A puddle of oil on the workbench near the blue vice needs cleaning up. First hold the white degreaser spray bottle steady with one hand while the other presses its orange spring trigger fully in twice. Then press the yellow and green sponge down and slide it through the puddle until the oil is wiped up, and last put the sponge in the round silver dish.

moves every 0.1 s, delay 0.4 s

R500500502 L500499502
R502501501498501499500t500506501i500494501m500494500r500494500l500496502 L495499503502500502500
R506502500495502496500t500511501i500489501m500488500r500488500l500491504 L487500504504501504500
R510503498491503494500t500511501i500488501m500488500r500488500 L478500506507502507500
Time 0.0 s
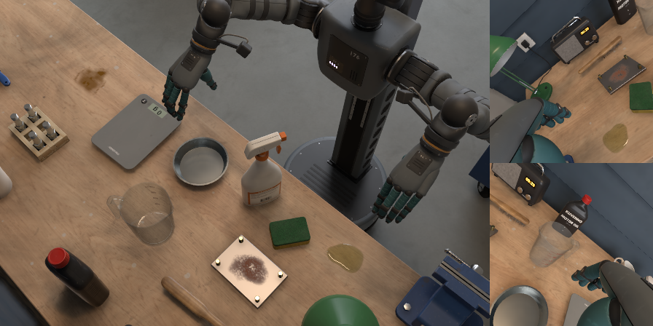C560 R465743436500600500431500428096t515488623i521606624m504606625r487607622l472604602e476734509 L573740371500600500569500572096t515512623i521394624m504394625r487393622l472396602e638735405

R512504497487505492500t500512500i500488500m500488500r500488500 L471499508510502509500
R514505497486506491500t500505500i500498500m500498500r500494500l501495503 L467500509512502511500
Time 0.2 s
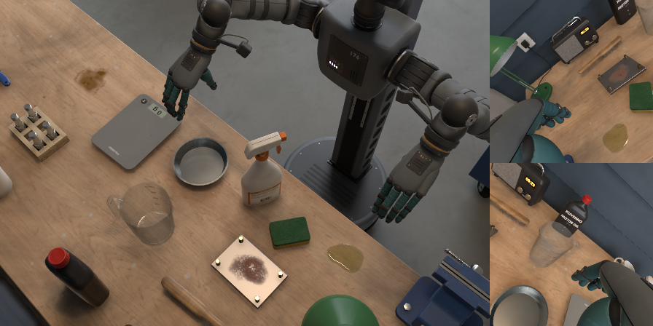C560 R465744436500600500431500428096t515488623i521605624m504606625r487607622l472604602e476734509 L572740372500600501569500572096t515512623i521394624m504394625r487393622l472396602e638735405

R514505497486506490500t500513501i500494501m500497500r500494500l501494503 L466501509512503512500
R515505497486506490500t500503500i500498500m500497500r500498500l501493503 L466501508512503512500
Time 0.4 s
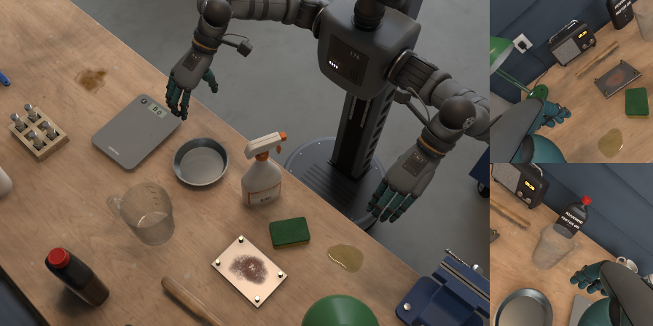C560 R466744436503600497430499429092t515494624i521599625m504601625r488601622l472600604e475735509 L570741372497600503570500572096t515512623i521394624m504394625r487393622l472396602e637735405

R515506497485506490500t500504500m500495500r500496500 L466500509512502512500
R514506497485506490500i500499499m500495500 L466500509512502512500
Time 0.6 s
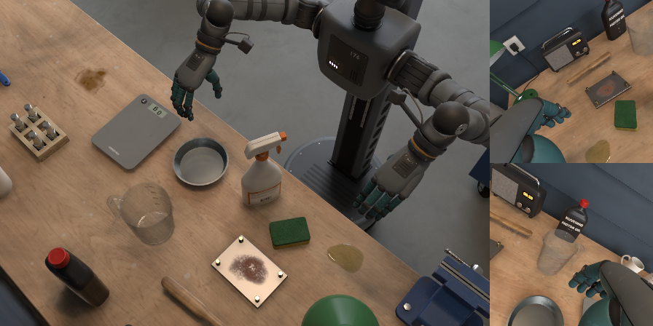C560 R470745434509598484426496433074t515502624i521590626m504592625r488591622l472596606e474737512 L561740374489598514571498570096t515512623i521394624m504394625r487393622l472396602e634734404

R514506497486506490500t500503500m500499500 L466501509512502512500e488501495
R515506496486506490500t501519498i500490500m500495499 L466502509513502512500
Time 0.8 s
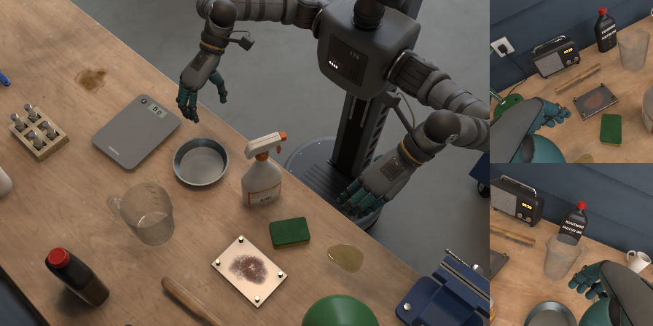C560 R473746432516595473423495437068t515507625i521589626m504592625r488589622l473592608e472740514 L553741377481595523573498568096t515512623i521394624m504394625r487393622l472396602e632734402

R515506496486505491500t500500499i500499500m500499500 L466501508512503512500
R515506496486505491500t500495500m500499500 L466501508512503512500
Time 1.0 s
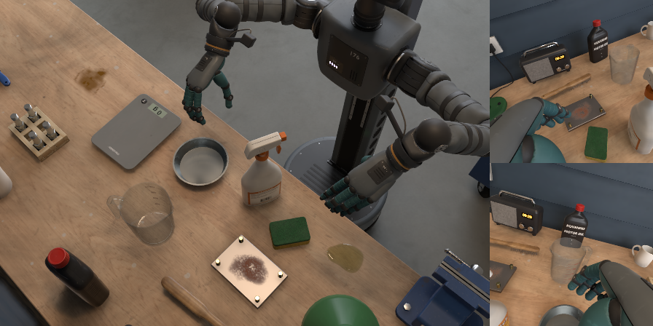C560 R477747431521590461419493441065t515508625i521587626m504588625r488587622l473588609e471744517 L545741379473590533574498567096t515512623i521394624m504394625r487393622l472396602e629734401

R515506496485506490500i500504500 L467502509512502511500
R516507497485506490500i500501500 L472502508510501509500
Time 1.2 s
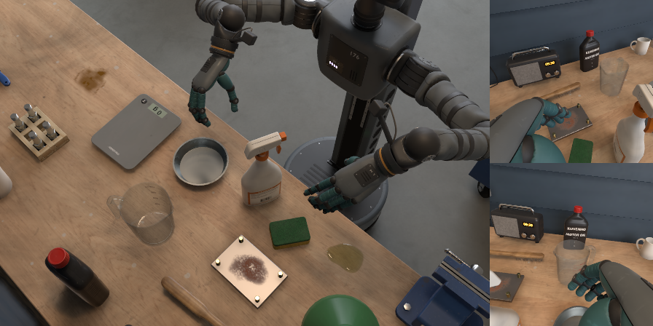C560 R480749429525583450416493446062t515510625i521587625m504587625r488586622l473588610e471748519 L537741381466584542576498565096t515512623i521394624m504394625r487393622l472396602e626735400

R516507496486506490500 L479501506507501508500
R516507495486506490500 L487500505504501505500
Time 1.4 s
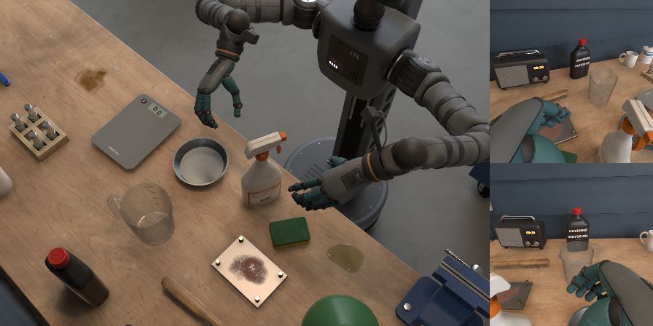C560 R483750427528575441414493450052t516517624i521583625m504585625r488586622l473588610e470751521 L529741383460576551578499563096t515512623i521394624m504394625r487393622l472396602e623736399

R516507495486506491500 L495500503502500502500
R515506496488505492500
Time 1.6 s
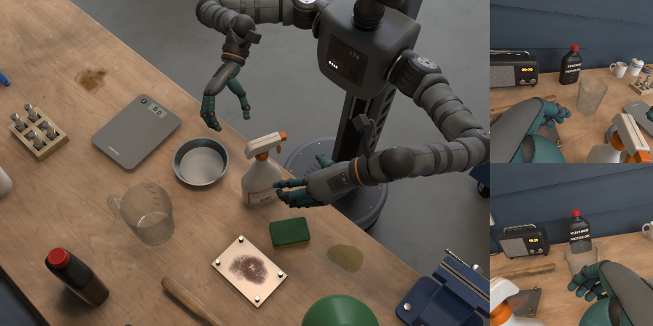C560 R486750426530568433411494454061t515510624i521585625m504585625r488586622l473588610e470754523 L523741384456570557579499562096t515512623i521394624m504394625r487393622l472396602e619737397

R512505497491503494500
R507503499494502496500
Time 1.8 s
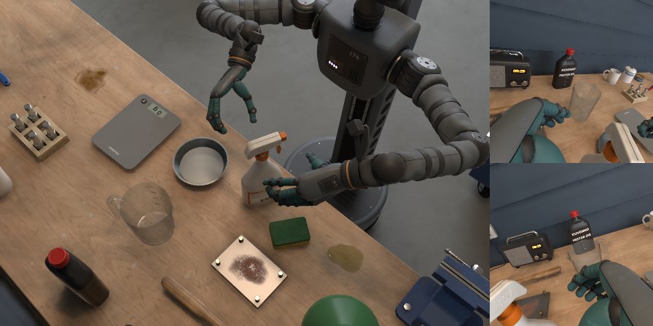C560 R490752424531555423408496460062t515508625i521585625m504585625r488586622l473588610e470758524 L517741386452563562579500561096t515512623i521394624m504394625r487393622l472396602e617739396

hold
L501499501
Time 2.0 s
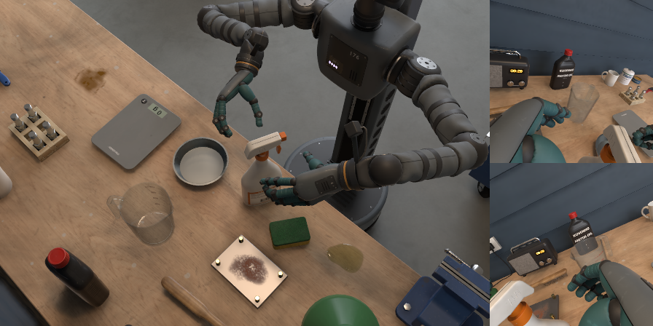C560 R493753423531547418407497463062t515508625i521585625m504585625r488586622l473588610e470762523 L517741386452562563579500561096t515512623i521394624m504394625r487393622l472396602e616739396

hold
hold
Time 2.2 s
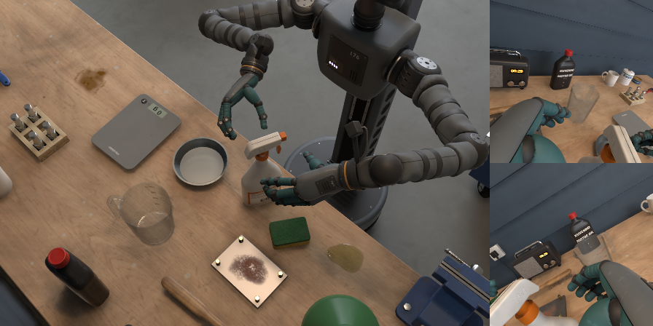C560 R496754422531539413406500466062t515508625i521585625m504585625r488586622l473588610e471765522 L517741386452561562579500561096t515512623i521394624m504394625r487393622l472396602e616739396

hold
hold
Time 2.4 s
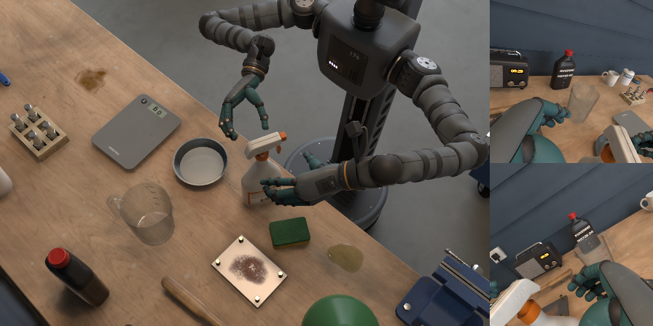C560 R496754422531537412406500467062t515508625i521585625m504585625r488586622l473588610e471766521 L517741386452561562579500561096t515512623i521394624m504394625r487393622l472396602e616739396

R500499502 L500499503
hold
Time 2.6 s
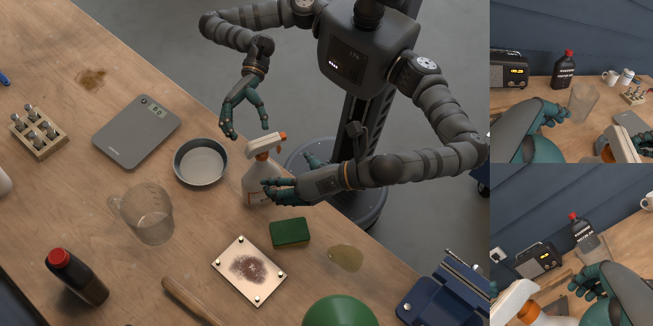C560 R496754422531537412406500467062t515508625i521585625m504585625r488586622l473588610e471766521 L517741386452562562579500561096t515512623i521394624m504394625r487393622l472396602e616739396

hold
R502501500l499502499 L500501503
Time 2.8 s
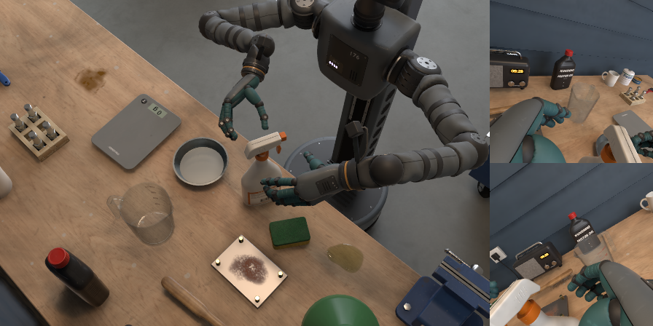C560 R496754422531537412406500467062t515508625i521585625m504585625r488586622l473588610e471766521 L517741386452562562579500561096t515512623i521394624m504394625r487393622l472396602e616739396

R505504492t500503500i500499500m500499500r500497500l500497500 L495507510
R508508482t500514499i500493500m500496500 L488514517
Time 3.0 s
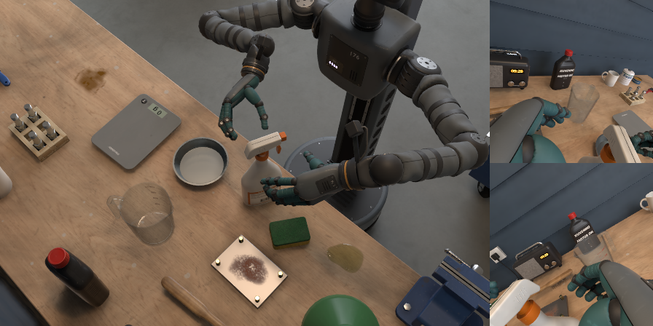C560 R496754422531537412406500467062t515508625i521585625m504585625r488586622l473588610e471766521 L517741386452562562579500561096t515512623i521394624m504394625r487393622l472396602e616739396

R511511473t500502500i500499500m500499500l500497500 L483521523e496501499
R512513469t500513499i500492500m500495500r500496500l500496500 L481524526e495500499
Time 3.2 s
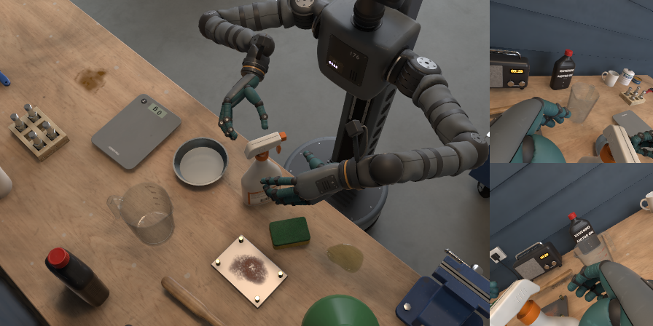C560 R496754422531537412406500467062t515508625i521585625m504585625r488586622l473588610e471766521 L517741386452562562579500561096t515512623i521394624m504394625r487393622l472396602e616739396

R511511474t500498500i500498500m500498500r500498500l500499500 L484519524
R508507482t500506500i500496500r500497500l500498500 L488514518
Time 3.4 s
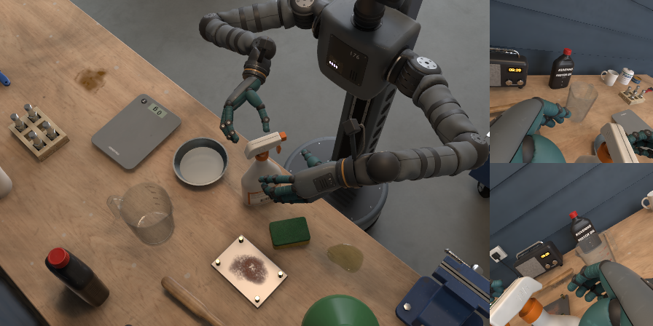C560 R497755419531537412406500467061t515509625i521585625m504585625r488584622l473587609e471767519 L515743389452562562579500561096t515512623i521394624m504394625r487393622l472396602e616740396

R504503492t500495500i500501500m500499500r500499500 L494507510
R502501499
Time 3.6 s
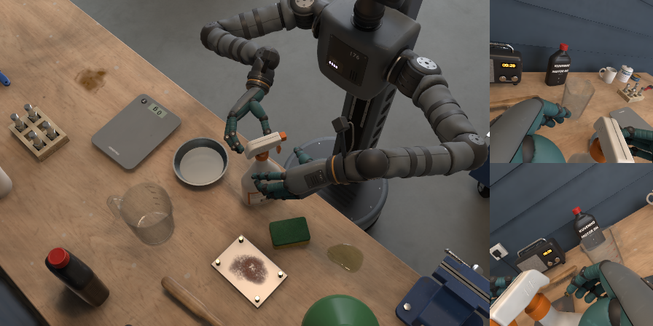C560 R499758412531537413406500467052t515515624i521582625m504583625r488583622l473585609e472769513 L511748394452562562579500561096t515512623i521394624m504394625r487393622l472396602e616740396

L500499502
Rt500503500i500497500m500497500r500497500l500499500
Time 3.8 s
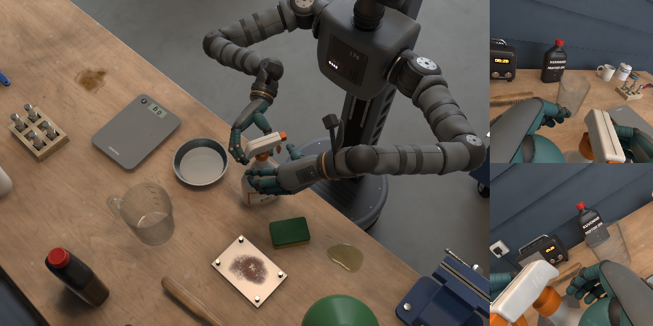C560 R502760406531537413406500467046t515518624i521578626m504581625r488581622l473583609e474770507 L508752399452562562579500561096t515512623i521394624m504394625r487393622l472396602e615740396

Rt500509500i500491500m500492500r500492500l500493500
Rt500512500i500488500m500488500r500488500l500489500
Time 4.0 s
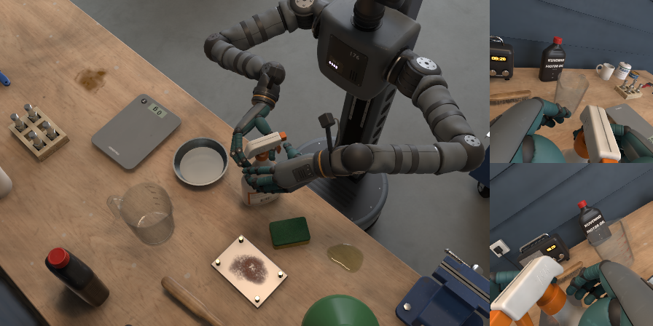C560 R502761405531537413406500467046t515519624i521578626m504581625r488580622l473582609e475771504 L507753400452562562579500561096t515512623i521394624m504394625r487393622l472396602e614740395

Rt500511500i500487500m500488500r500488500l500490500
Rt500510500i500488500m500488500r500497500l500490500
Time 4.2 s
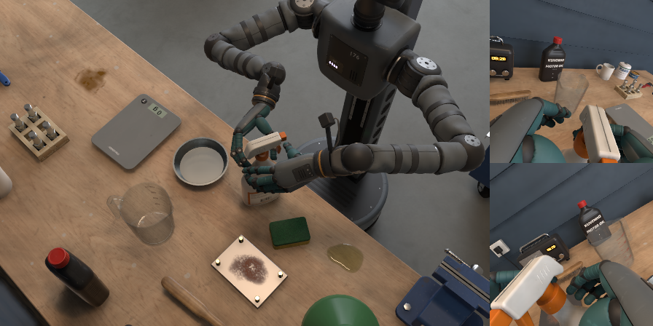C560 R502761405531537413406500467050t515515624i521579626m504580625r488580622l473582609e475771504 L507753400452562562579500561096t515512623i521394624m504394625r487393622l472396602e614740395

Rt500506498i500497499m500500499r500497499
Rt502523492i500492496m500497497r500495498
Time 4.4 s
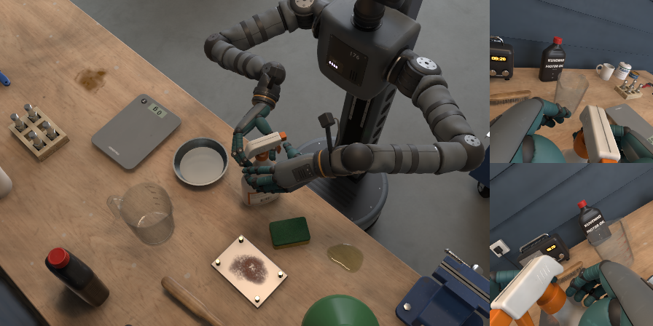C560 R502761405531537413406500467043t515518624i521576626m504577625r488577622l473580610e475771504 L506753400452562562579500561096t515512623i521394624m504394625r487393622l472396602e614740395

Rt504538484i499485493m500493496r500494498
Rt505541482i499482492m500490496
